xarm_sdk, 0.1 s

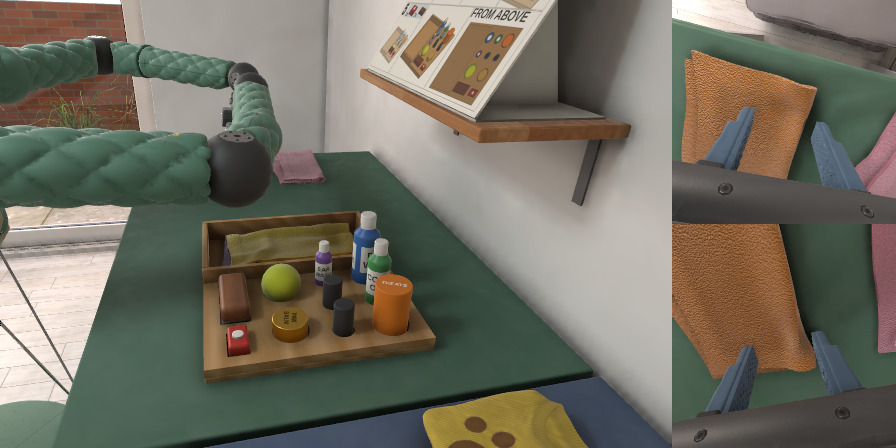R 669 299 34, -10 0 -99, 99 1 -10, 52. L 666 476 35, -10 0 -99, 99 0 -10, 55. Base. Camera 587 -893 460, 24 86 -44, 97 -25 4
right.set_servo_cartesian([668.6, 298.9, 34.4, -174.1, -0.1, 90.4])
right.set_gripper_position(402)
left.set_servo_cartesian([665.9, 476.4, 34.9, -174.2, 0.2, 90.0])
left.set_gripper_position(425)
base.move(0.0, 0.0, 0.0)

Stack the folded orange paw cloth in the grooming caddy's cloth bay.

right.set_servo_cartesian([668.5, 299.1, 32.7, -174.1, -0.1, 90.4])
left.set_servo_cartesian([665.8, 476.6, 33.2, -174.2, 0.3, 90.0])
